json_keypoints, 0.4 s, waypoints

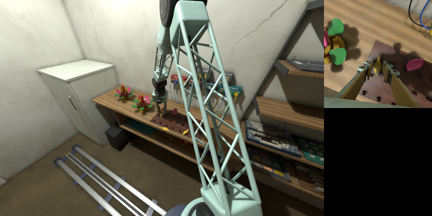R 821 -89 35, 17 -11 -98, -56 -83 0, 36. Base. Head -20 37. Camera 62 181 682, 75 -27 -60, -34 -94 0
{"arm": {"points": [800.3, -75.8, 152.6, 836.5, -66.2, 35.3, 805.4, -112.6, 35.2]}, "base": [0.0, 0.0, 0.000], "head": [-0.344, 0.640]}

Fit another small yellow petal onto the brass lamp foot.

{"arm": {"points": [800.9, -74.1, 152.4, 833.0, -71.6, 34.9, 809.3, -107.2, 35.4]}, "base": [0.2, 0.2, 0.000]}
